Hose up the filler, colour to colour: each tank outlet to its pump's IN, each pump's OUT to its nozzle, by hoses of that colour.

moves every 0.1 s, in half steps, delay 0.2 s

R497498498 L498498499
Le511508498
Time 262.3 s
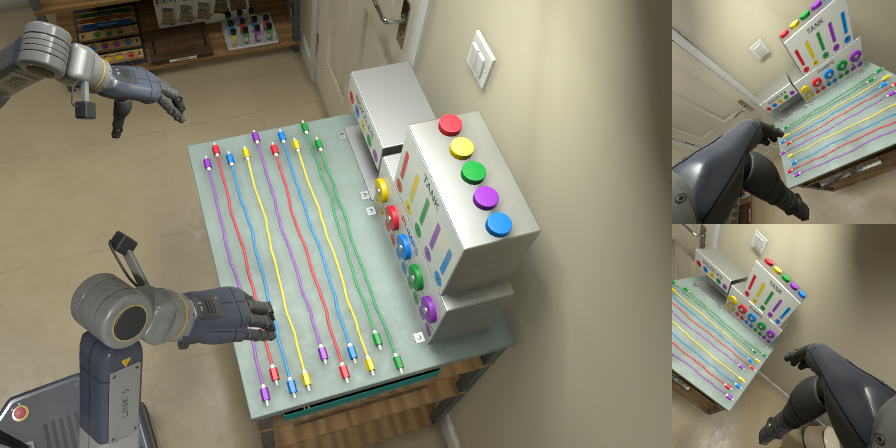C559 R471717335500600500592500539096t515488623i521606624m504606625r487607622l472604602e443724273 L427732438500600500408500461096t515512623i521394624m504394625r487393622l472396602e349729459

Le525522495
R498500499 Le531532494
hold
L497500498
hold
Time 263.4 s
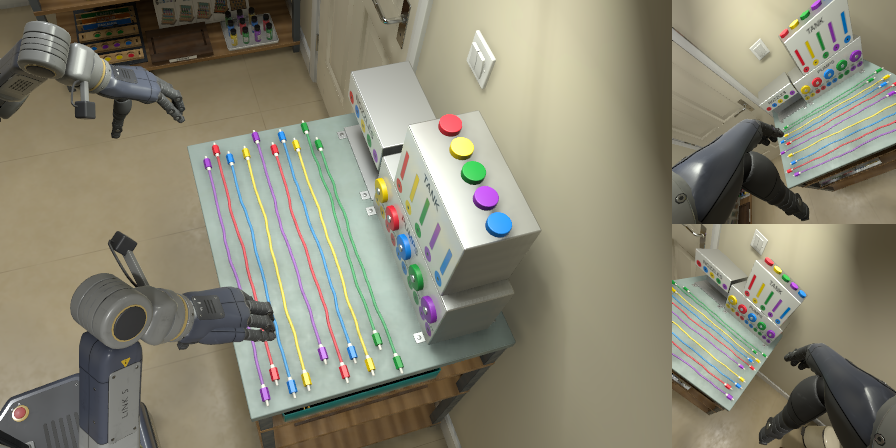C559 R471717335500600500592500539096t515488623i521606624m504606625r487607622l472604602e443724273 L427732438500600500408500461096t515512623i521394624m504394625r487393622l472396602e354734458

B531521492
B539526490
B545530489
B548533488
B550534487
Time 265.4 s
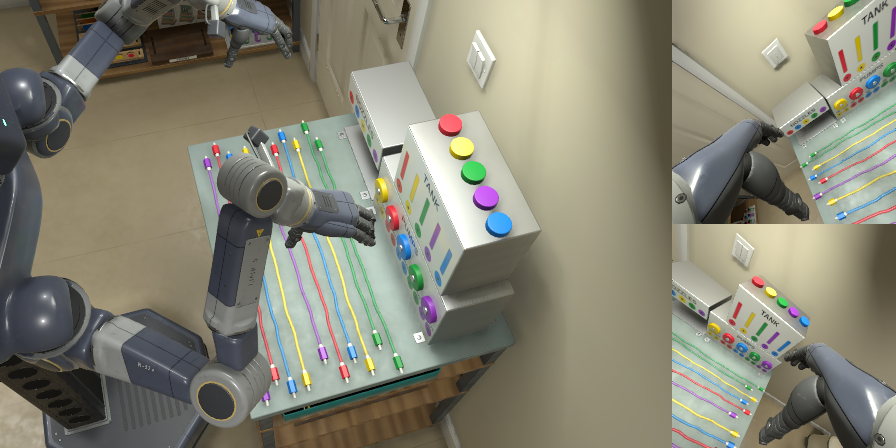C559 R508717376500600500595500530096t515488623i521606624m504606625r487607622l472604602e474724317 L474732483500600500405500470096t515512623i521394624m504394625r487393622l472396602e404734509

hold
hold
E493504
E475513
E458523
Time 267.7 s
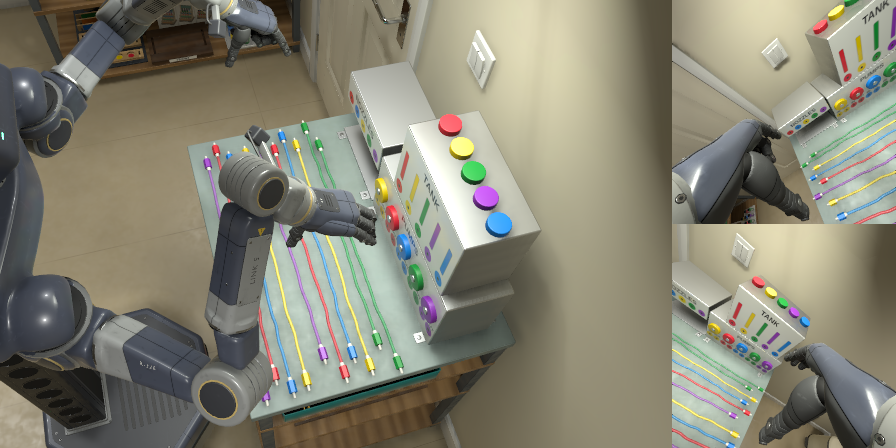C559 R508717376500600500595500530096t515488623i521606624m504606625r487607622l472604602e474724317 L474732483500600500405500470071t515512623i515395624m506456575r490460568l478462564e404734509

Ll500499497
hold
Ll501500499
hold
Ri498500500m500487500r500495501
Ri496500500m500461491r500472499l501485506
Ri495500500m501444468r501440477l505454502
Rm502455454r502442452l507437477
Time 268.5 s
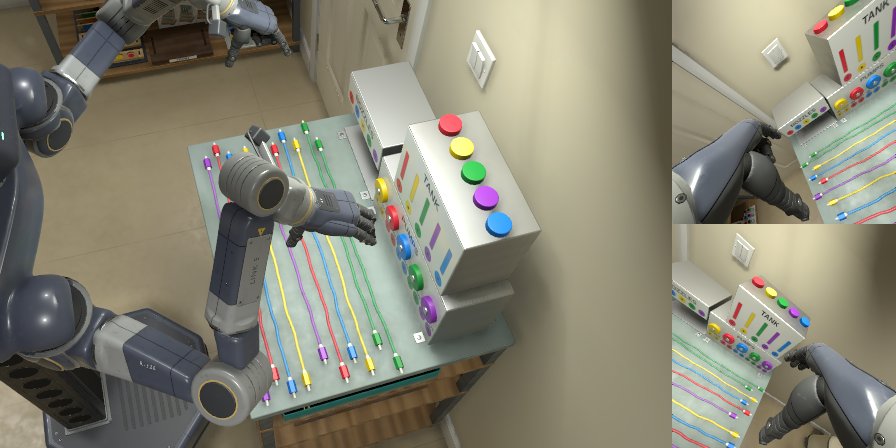C559 R509717376500600500595500530096t515488623i521606624m504603625r487606622l472604602e474724317 L474732483500600500405500470072t515512623i515395624m506456574r490460566l479461560e404734509

Ri498500500m502478461r505468448l506454454
Rm501495480r502494469l504483458
Rr500500490l501500481
Rm500500498r500500498l500502495
Rr500500498l501501497
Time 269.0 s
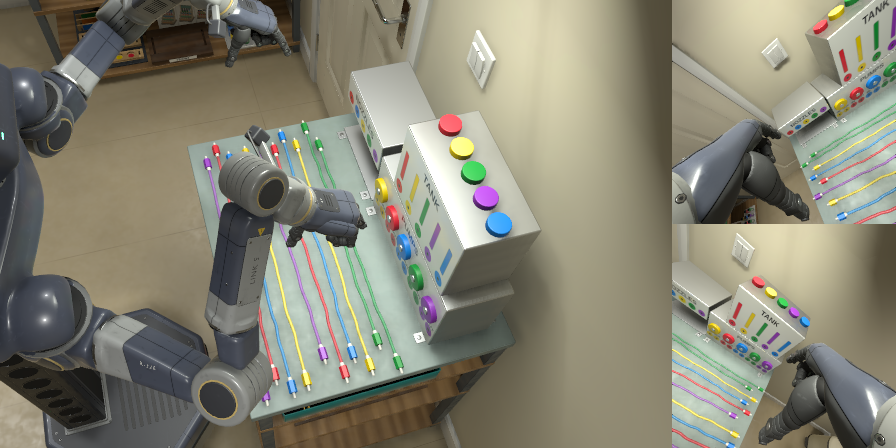C559 R508717376500600500595500530072t515488623i515605624m506544575r490540568l478538563e474724317 L474732483500600500405500470072t515512623i515395624m506456574r490460566l479461560e404734509

Rl501500498
Rr500500499
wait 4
R499514497499496497500t500507502i500493502e497506484 L497510501504504499500t500493502i500513502e489506503
R499532497496490492500t500512501i500489501e490512465 L496522505508510496500t500488502i500517502e476510509
R497544495500482487500t500511501i500488501e484528451 L495532509508516494500t500489501i500515501e465520518
R496550492503476484500t500511500i500488500e482546444 L493536510507520490500t500489500i500511500e463538518
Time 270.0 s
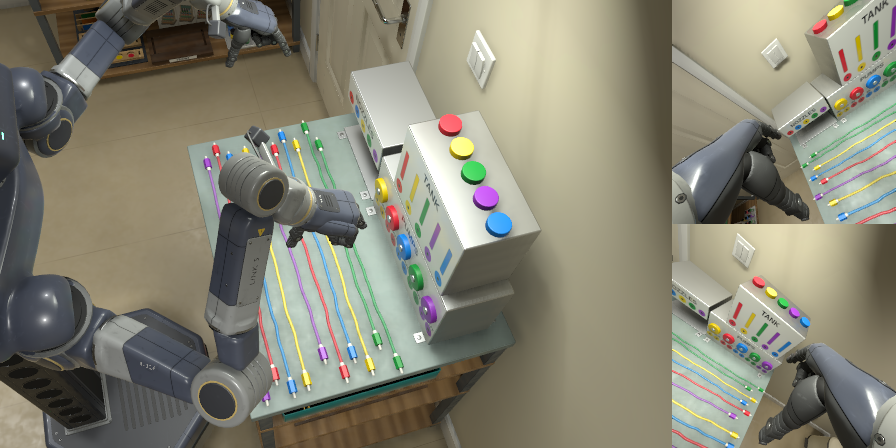C559 R509718376501600499595499531070t515489623i515604624m506544574r490540566l479539560e474724316 L474733483500600501404500471069t515511623i515398625m506456574r490460566l479461560e403734510

R497550491507472483500t500510500i500488500e481564448 L493538510507524485500t500491500i500511500e463558511
R498548493512470483500t500511500i500488500e480580456 L494538511505528483500t500490500i500511500e460566508
R498544493516470482500t500511500i500488500 L494538513504530482500t500490500i500511500e464572501
R498540493516470482500t500510500i500488500 L494534511504530482500t500491500i500512500
R498540493516470484500t500510500i500488500 L493532510502530482500t500491500i500513500e473580487
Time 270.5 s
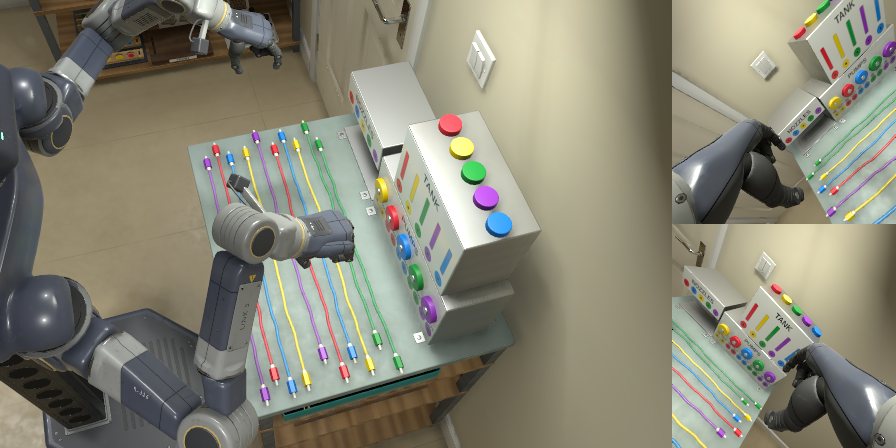C559 R509732375515599505584485552040t515508625i515583625m506544574r490540566l479539560e469738302 L474743486512599507401512491039t515493625i515421626m506456574r490460566l479461560e392746513

R499540491516470484500t500509500i500488500e468602494 L493532510502530482500t500491500i500506500e473580481
R499542491516470484500t500509500i500495500 L494534513502530482500t500490500i500505500
R499546491514470483500t500511500i500495500 L494534513504530482500t500488500
R498552493512470481500t500505499i500493499l500500499 L494536513504528482500t500495498i501508498l500500499
R501558492509472480500t501519494i503477492m500500497r500500498l500500498 L494540513505528483500t501481494i503521493m500500498r500500498l500500498
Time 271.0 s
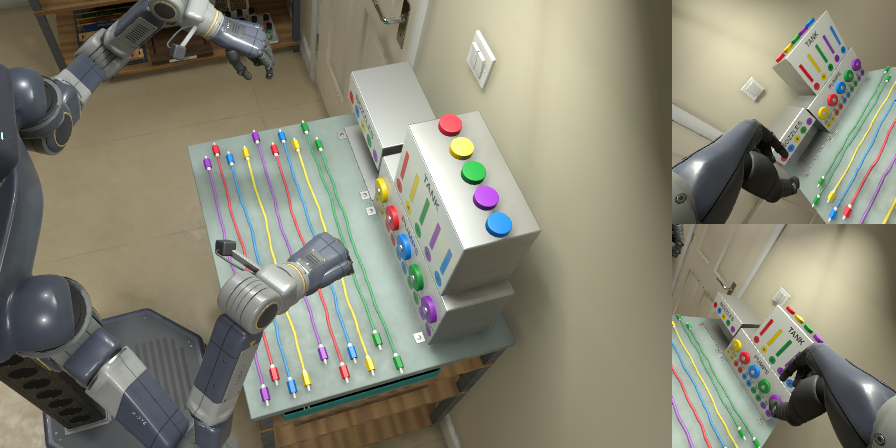C559 R510743374526593526563464569017t515523625i516566626m506544574r490540566l479539560e460765298 L473752489530595503406529520018t515479625i515435626m506456574r490460566l479461560e383767510

R501572492498476479500t500505499i500495499m500500499r499500500l500500499 L493548517511528485500t500495499i500504499m500500499r500501500l500500499
R500582494488482477500t501516495i502488495m500500498r500501498l500500498 L495556517517524486500t501484496i502511496m500500498r500500498l500500499
R499576496478494478500t499494503i498512504m500500502r500500501l500500501 L495562517524514491500t499506503i498488504m500500501r500500501l500500501
R498566499472506483500e474524502 L495564517528504496500i498489503e474534475
R498556499469514486500 L496556513531494501500e476524482
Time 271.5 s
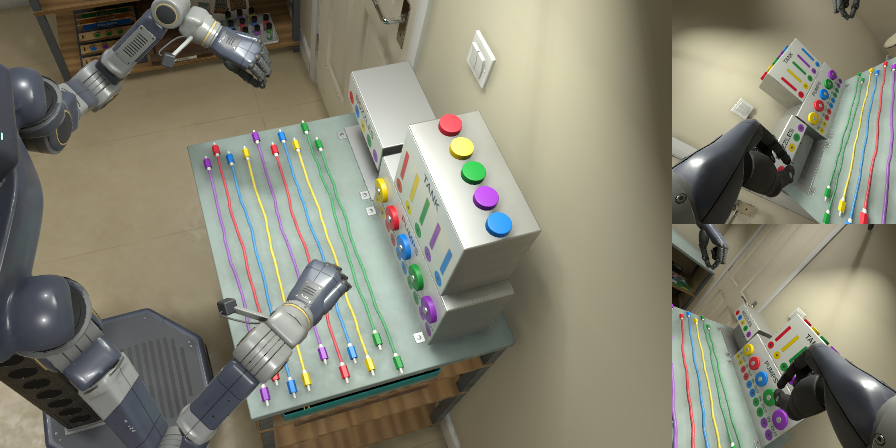C559 R511761373536587535536453580000t516538622i517552622m506544573r490540565l479539559e446787301 L473765494545590501420539545000t516463622i517448623m506456573r490460565l479461559e377783502

R498548499470518488500 L497548510530486505500
R497542501470520490500 L498542508530484505500
R499542502470520490500 L498538508527482507500
R499542502470518490500 L498538508527482507500
R499542502470518490500 L498538506527482507500
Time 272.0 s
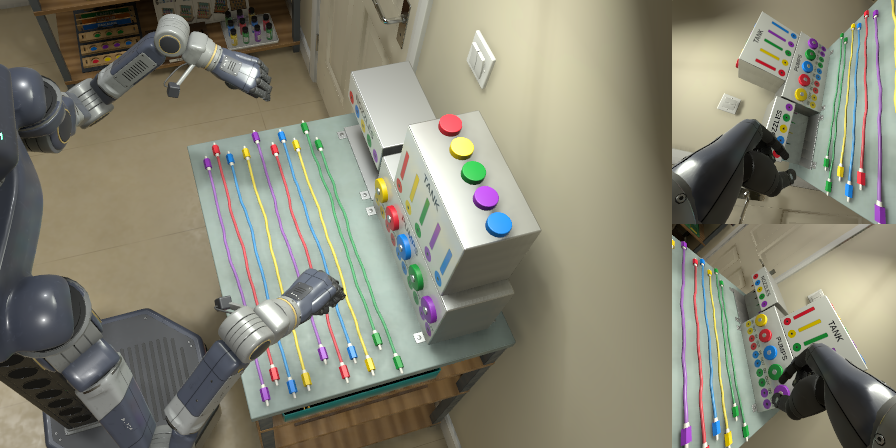C559 R511775372548587509540469586006t515532625i515562626m506544574r490540566l479539560e442792302 L472779498543587525418526550007t515469625i515438626m506456574r490460566l478461560e372790496

R500544500470518488500 L498540508528482505500
R499548497471516486500 L499542508530486505500
R498552499471510486500 L499544510528490505500
R500552500473506487500e483514507 L497544510527494502500e484522472
R501546498480502490500e479514502 L495540509521500500500
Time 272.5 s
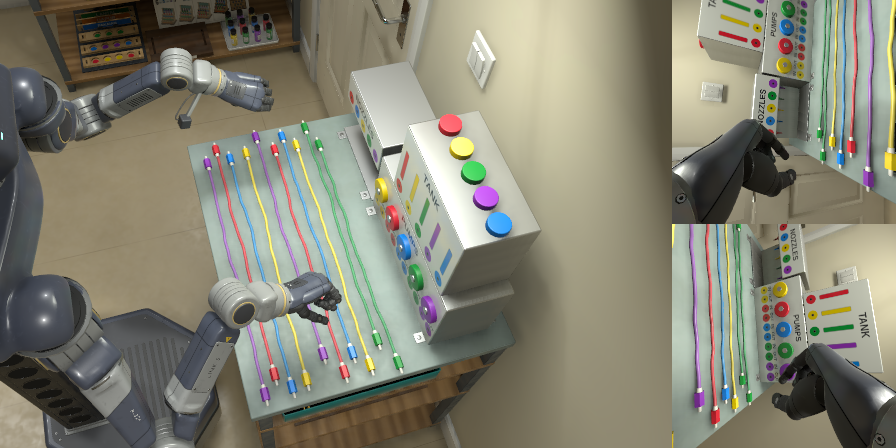C559 R512789371556578473554491584006t515531625i515562626m506544574r490540566l479539560e441795307 L472791502531577556409508540007t515469625i515438626m506456574r490460566l478461560e370796490

R499536496486498491500e475514498 L496530507515502500500
R497520497e484508499 L496516505
Re494502498 L497504501502502501500
hold
hold
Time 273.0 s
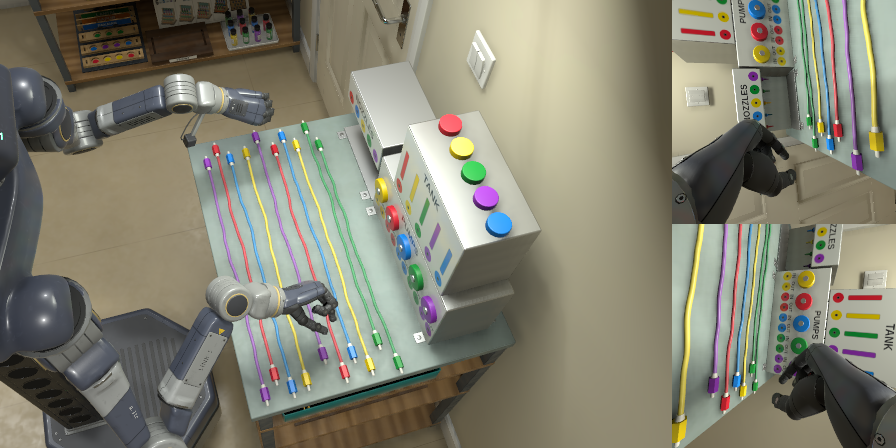C559 R512800370562567459555500584006t515531625i515562626m506544574r490540566l479539560e436798307 L471800505529567568408500539007t515469625i515438626m506456574r490460566l478461560e366801483

hold
L499498497
hold
R498500499
hold
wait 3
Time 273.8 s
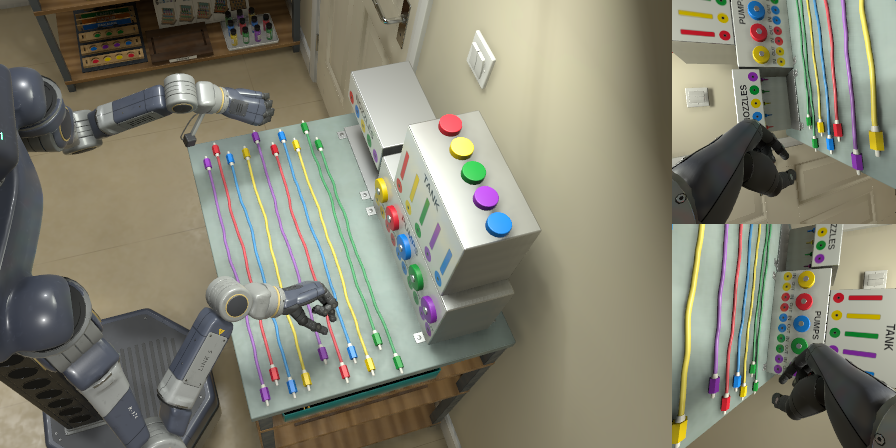C559 R512800370562567460555500584006t515531625i515562626m506544574r490540566l479539560e436798307 L472800505529567568408500540007t515469625i515438626m506456574r490460566l478461560e366800483

R499498497 L496498499
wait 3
R506504502501506498500 L508504501500494500500
R515510507499514497500 L518510502500486500500
R527518515498520499500 L533518502502478501500
R538524520498526499500 L546524502503472499500
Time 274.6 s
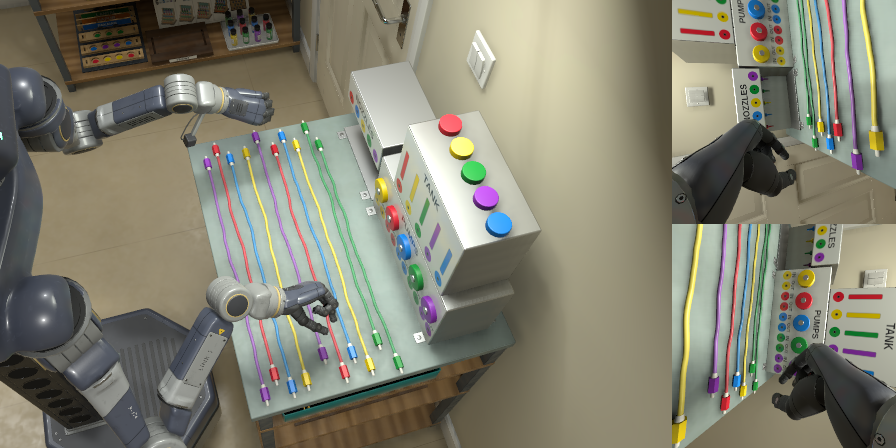C559 R513800370562567459556500583006t515531625i515562626m506544574r490540566l479539560e436799308 L472800505528567569407500538007t515469625i515438626m506456574r490460566l478461560e367800483

R545528523498532499500 L554526502503468499500
R547530523499536497500 L556528501503466499500
R548530526499536497500 L558528504503464499500
R548530526499536497500 L558530504503462499500
R547530523499536497500 L555530505504464499500
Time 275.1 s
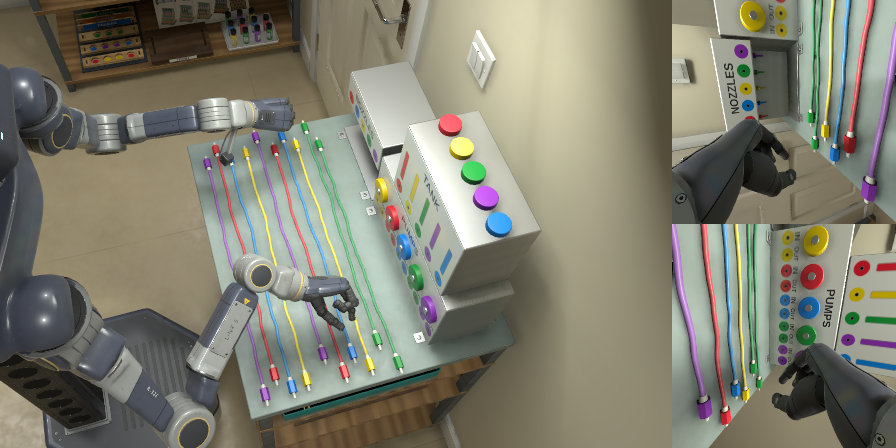C559 R523807375548566442576501565006t515531625i515562626m506544574r490540566l479539560e448797321 L484807506509566575401500512007t515469625i515438626m506456574r490460566l478461560e383800483

R545532518499534497500 L551532506503466499500
R541538511499530497500 L543538510503468499500
R533544502501528498500 L532542512503472499500
R524540497500522500500 L520538515500478500500
R516530495500514500500 L511528512500486500500
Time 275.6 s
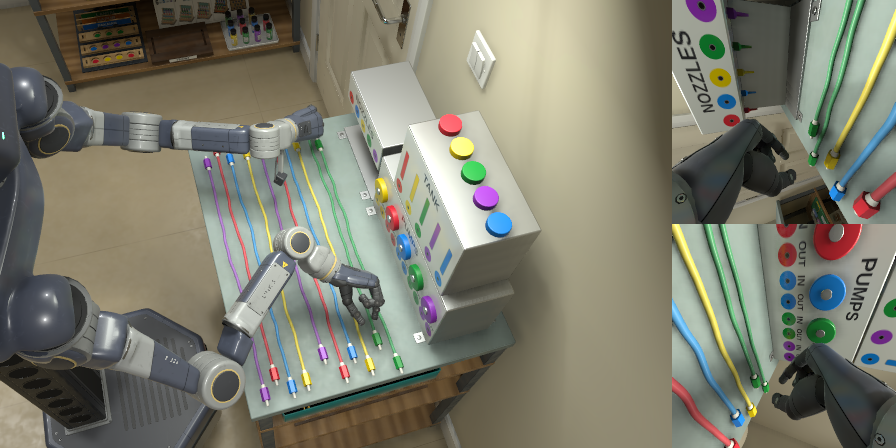C559 R536816380528564428593500536006t515531625i515562626m506544574r490540566l479539560e459790339 L498817508483564575402500478007t515469625i515438626m506456574r490460566l478461560e406794480

R508514496 L505514506501492498500
R499504497501502498500
hold
L496498499
hold
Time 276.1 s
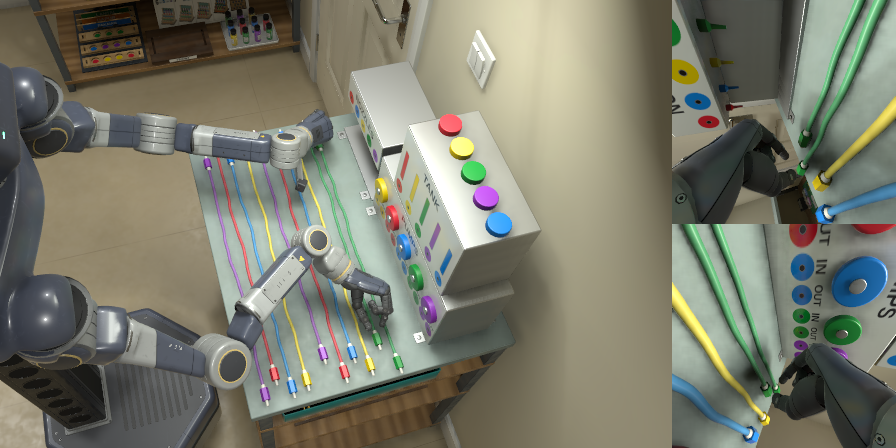C559 R540823380519564426597500525006t515531625i515562626m506544574r490540566l479539560e461788345 L501823511474564572406500466007t515469625i515438626m506456574r490460566l478461560e412791478

hold
hold
R501506496 L497506503
R502516494e506494502 L494516506
R502522492500502500500e504496501 L493524508
R506524489 L493524508
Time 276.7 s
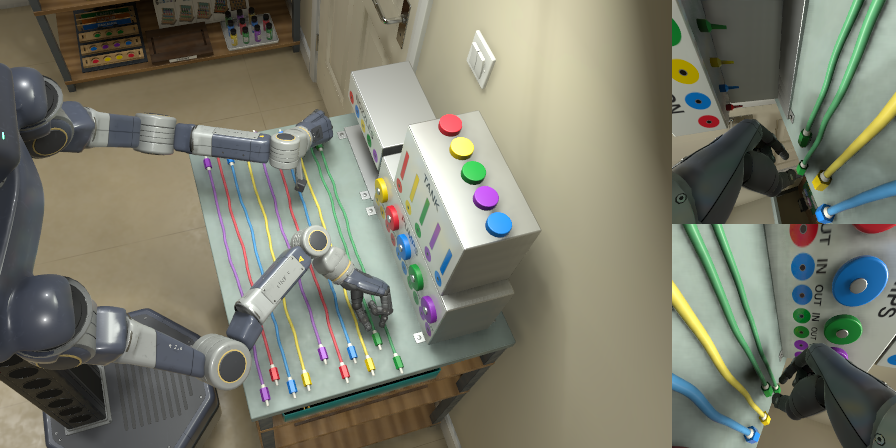C559 R540824379519564426597500524006t515531625i515562626m506544574r490540566l479539560e461788345 L501824511474564572406500466007t515469625i515438626m506456574r490460566l478461560e412791478

R502522492 L494522506
R499516496t500506500i500495500 L497518503t500494500i500505500e501496504
R497512497t501503500 L498512499t500493500i501506500
R499510497t501503499i500497499 L498506499t501498500i501504500
Rt502509497i501493497m500500499l500500499 L498506499t502492498i501507498l501500499
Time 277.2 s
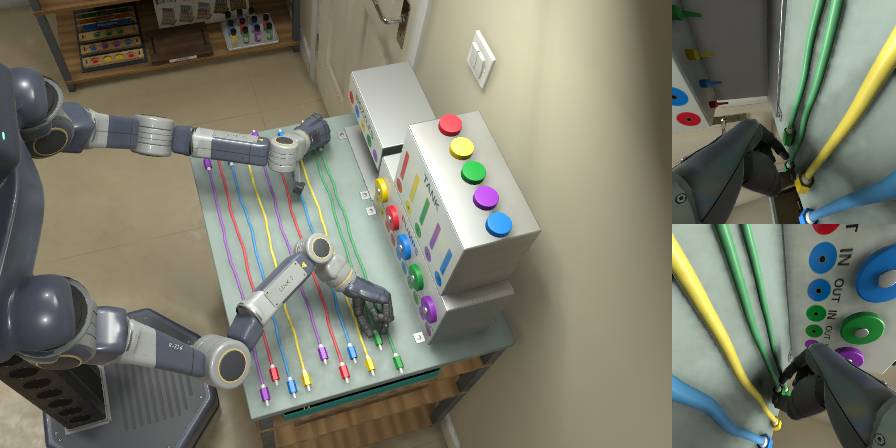C559 R541830378518564425597500524006t514532625i515561626m506544574r490540566l479539560e461789345 L500830513474564572406500466006t515469625i515438626m506456574r490460566l478461560e411792478

R499508497t503515495i502487495m500500497r500500497l501500497 L499506502t503487495i502513495m500500497r500500497l501500498
R499508497t503519494i503483494 Lt503482493i503517493l501500497
Rm500500497r500500497l501501497 Lt503482494m500500497r500500497
Rm500500497r500500497l501500497 Li503515494m500500497r500500497l500500498
Rm500500497l500500498 Lm500500497r500500497l500500498
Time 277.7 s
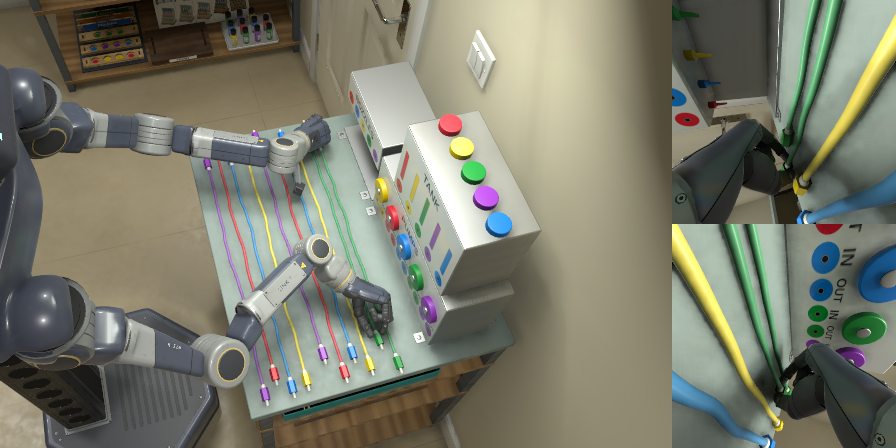C559 R541830378519564425597499524003t513534624i515560625m506544572r490540564l479539557e461789346 L500831513474564573406501466003t514467624i516441626m506456572r490460564l479460558e411792478

Rm500500497r500500497l500500498 Lm500500497r500500497l500500498
Lm500500497r500500497l501499498
R500500500500500500500m500500497r500501497l500501498 L500500500500500500500
Lt502485495m500500497r500499498l500499498
Rm500500497l500501498
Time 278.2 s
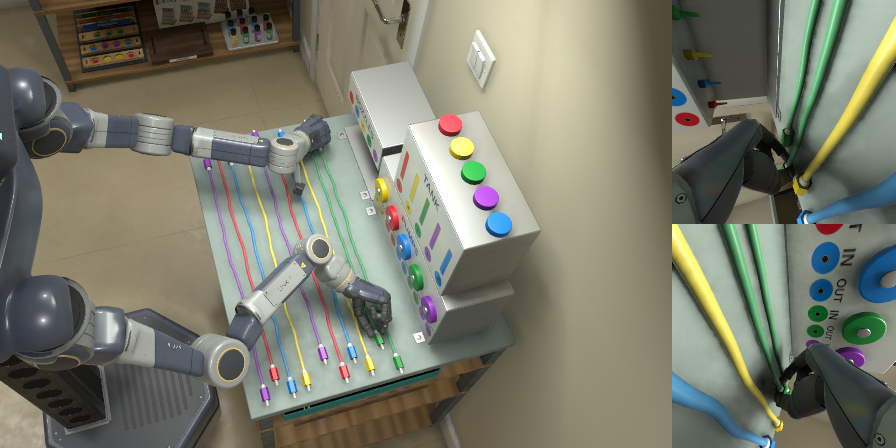C559 R541830378519564425597499524003t513534624i515560625m506544568r490540560l479540554e461789346 L500831513474564573406501466001t515465624i516441625m506456567r490460560l479460554e411792478

Rm500500497r500501499 Lm500500497r500499498l500500498
hold
R498498499 L498498499
Rm500501499r499501499l500501499 Lm500499499r499498499l500499499
hold
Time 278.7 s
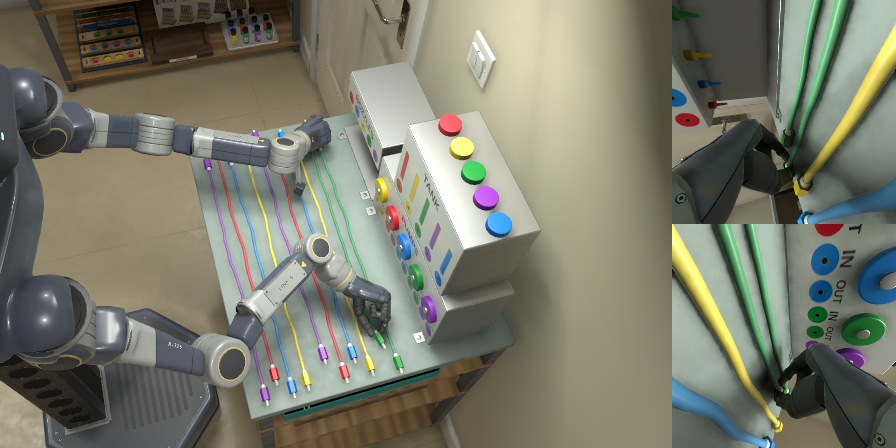C559 R541830378519564425597499524002t513535624i516559625m507544564r490541557l478541552e461789346 L501830513474564573406501466001t515465624i517441625m507456564r490459557l479459552e411792478

hold
Rr500501499
Rt503512496i502489496m500500502r500500501l500499501 Lt501492497i501507497m500500502r500500502l500501501
Rt502503499i500498499m500497505r500499503l501498506 Lt500500499i499499500m500501504r500502506l501502506
R499500497t502497500i499503500m500499507r500498508l500499506 Lt500506501i498494501m500501509l501502505
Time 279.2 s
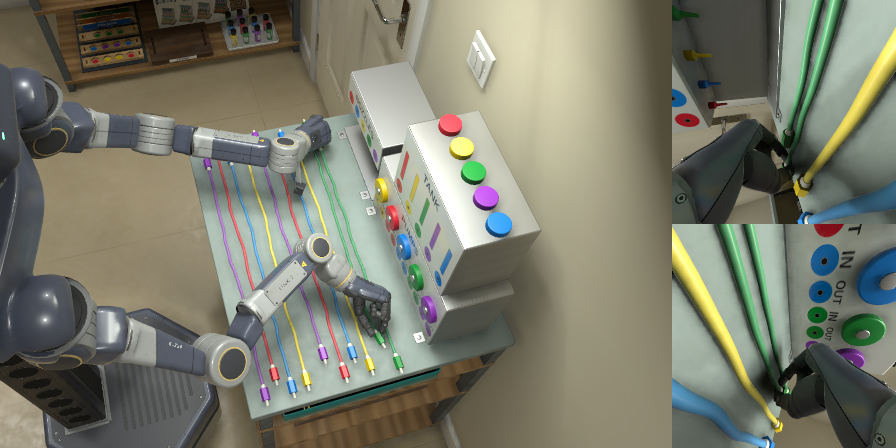C559 R541830378519564425597499524002t513535624i516559625m507545563r490542556l478542551e461789346 L501830513474564573406501466000t515463624i517444624m507455562r490457556l478458551e411792478

Rt502496500i499504500m500499509r500499505l501499507 Lt500506501i498493501m500501506r500501507l501501506
Lt500506501i499494501
Rt501498500r500500502 Li499497501m500500502r500501503l500501502
Rr500500502 Lt500501500i500500501r500500502l500500502
Rr500500502 Li500501500m500500502r500500501l500500501
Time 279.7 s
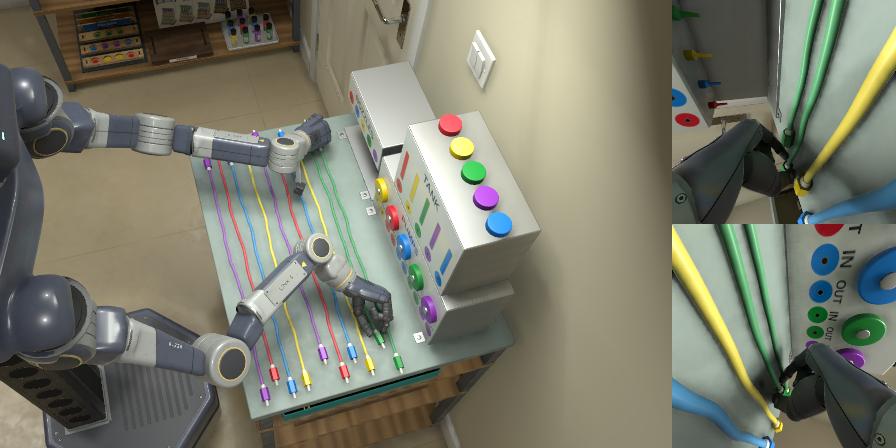C559 R541830378519564425597499524007t515531624i515563625m507543573r490541563l479539559e461789346 L501830513474564573406501466007t515469624i515437625m507456570r490459564l479461558e411792478

Ri500499500r500500502 Lt500499500m499500502
R498496499 L499496497
R496488501501500503500 L498486493497502501500m500500502
R493476502 L497474491m500500501
R493466502 L497466491
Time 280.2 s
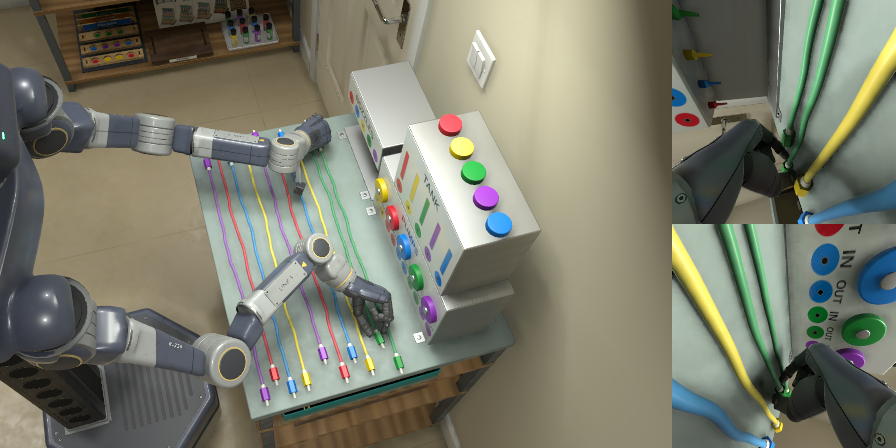C559 R541830378519564425597499524007t515531624i515563625m507543574r490540565l479539559e461789346 L501830513474564573406501466007t515470624i515437626m506456573r490460566l479461560e411792478

R494464505t500501500 L499466491
R497478503 L500478494
R499492502
Rt499500500
L498498499
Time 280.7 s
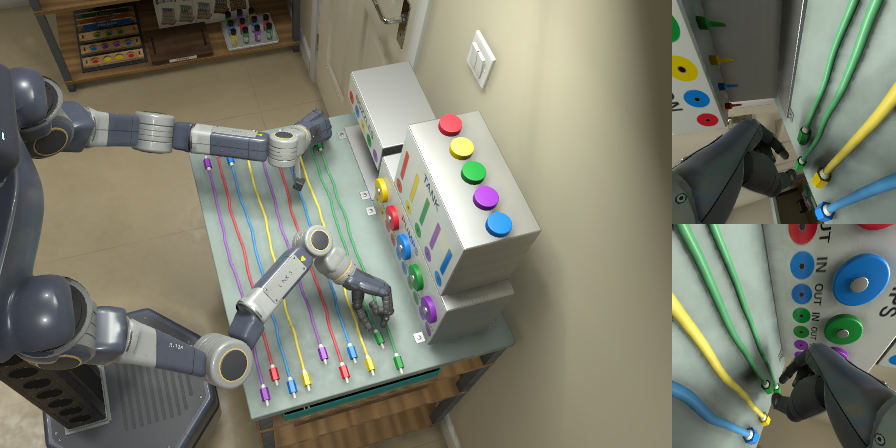C559 R540823380518564426597500524007t516531624i515562625m507543574r490540566l479539559e462787346 L501823511475564572406500467007t515469624i515437626m506457574r490460566l479461560e411791479

hold
hold
hold
R499506497500496500500 L497504501500504500500
R499512497500490500500 L499512504500508500500
R499518496500488500500 L498520508501512498500
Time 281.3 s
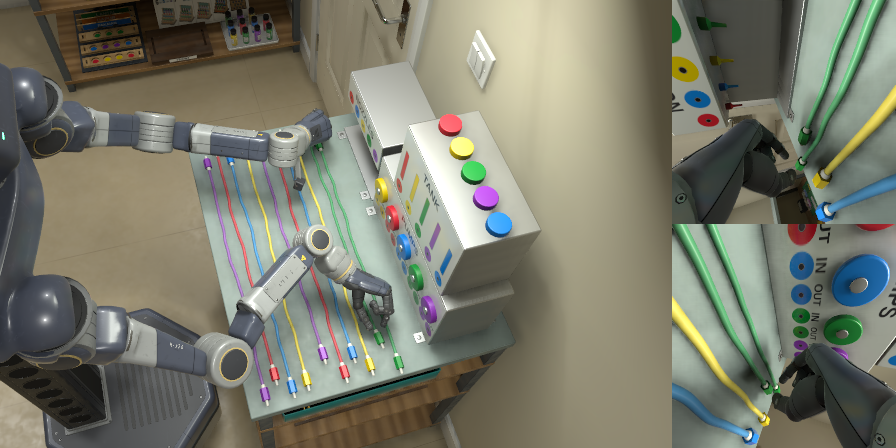C559 R540823380518564426597500524007t515531624i515562625m507543574r490540566l479539559e462787346 L501823511475564572406500467007t515469624i515437626m506457574r490460566l479461560e412791479

R500524494500488500500 L497524510501512498500
R500526494500492500500 L498524508500508500500
R502520494t500503500i500496500 L498522506t500496500i501504500
R499514496t500504500 L497516501t500495500i501505500
R499510497t500499500i500495500 L498508499t499500500i500505500
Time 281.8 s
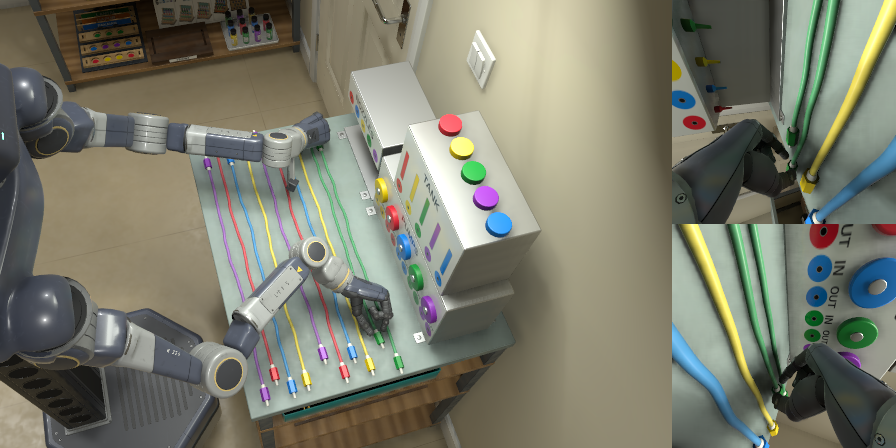C559 R541830379525564427595500532007t515531624i515562625m507543574r490540566l479539559e460790342 L501829514481564574403500475007t515469624i515437626m506457574r490460566l479461560e407794479

Rt502503499i501496499 L498506499t502494498i501505498r500500499
R499508497t502507498i501493497m500500498r500500498l500500498 Lt503488496i502511496m500500497r500500497l501500498
Rm500500497r500500497 L498506499t504483495i503515494
Rt501508499i501492498m500500497l500500497 Lt503484495m500500497r500500497l501500497
Rm500500497r500500497 Li502515494m500500497r500500497
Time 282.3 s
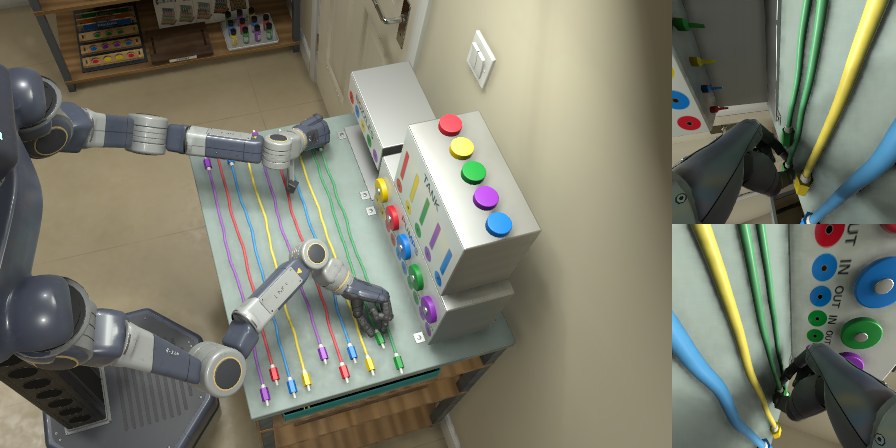C559 R541830379525564427595500533004t514533624i516560625m507543573r490540565l479539558e459791342 L501831514482564575403501476004t514467624i516440626m506456573r490460564l479461558e407794479

Rr500501498 Lm500500497l501500497
Rt502507498l500500499 Lt504484495i502515495m500500497r500500497
hold
R500500500500500500500 L500500500500500500500i502514495m500500497r500499497l500500498
hold
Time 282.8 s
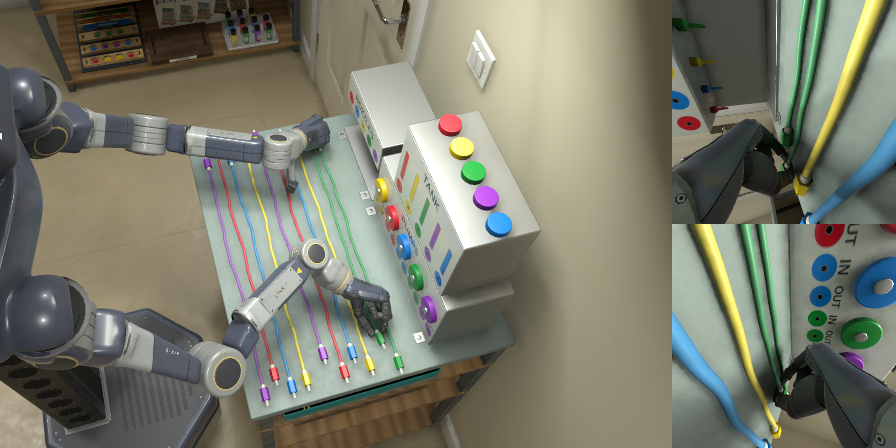C559 R541830379525564427595499533003t514534624i516560626m507544570r490541561l478540556e459791342 L501831514482564575403501476003t514467624i516441625m506456568r490460560l479461555e407794479

Rt501507498i502492497m500500499
Lm500500497r500499498l500499499
R497500497t500507498i501493498m500500498r500500499l501501499
R498498499t500508498i501491498r500501498l501501498 L498498499
Rt500509497i501490497m500501498 Lm500499499r499499499l500499499
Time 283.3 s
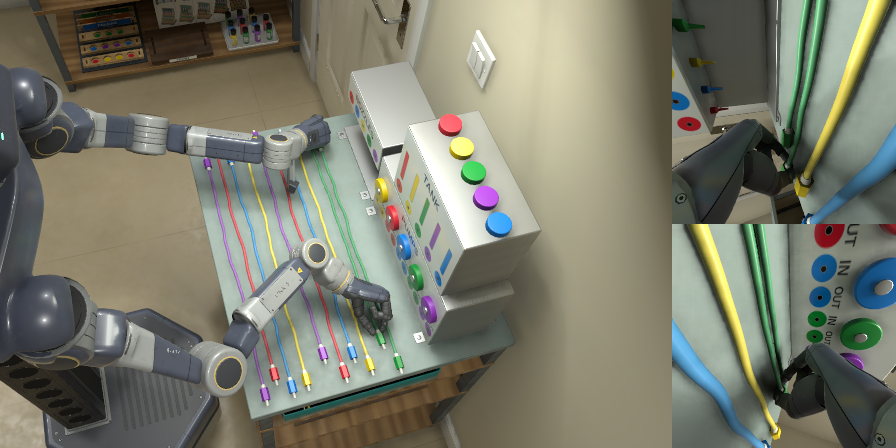C559 R542830379526564427595499533000t516536624i517557625m507544569r490541561l478540556e460790343 L501831514482564575403501476004t514467624i516441625m506456565r490459557l479460552e407794479

Rt501511497i502489496m500501498r500501498l500501498
Rt501513496i502488495m500501498r500500498
Rt501514496i502487495m500500498l500501498 L498498499
Rt501514495i502486494m500500498r499501498 Lt501485495i502514495r500499499l500499499
Rt501514495
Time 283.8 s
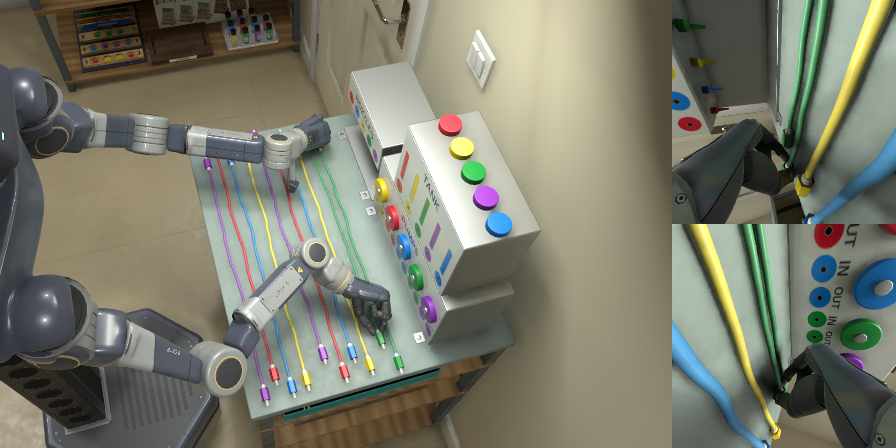C559 R542830379525564427595500533000t516537624i516556625m507545566r490542558l478541553e460790343 L501830514482564575403501476002t516466624i516442625m506455563r490458556l478459551e408794479

Rm500500498l500500499
Rt501514495r500500499 Lt501485495
Rt501511496i502489496m499500501r500500501l500499501 Lt501488496i502510496m500500501r500501502l500501501
Rt500502499i500498499r500500503 Lt500495499i501503499m500502504r501503503l501502505
Rt499495500i499505500m500497507r500498505l501497505 Lt499502500i499497500m500501509r500502508l501503506
Rt499494501i499506501m500499509r500498508l501498506 Lt499503500i499496501m500501506r500503506l501502506
Rt500494501i499507501l501499505 Lt499503500r500500503
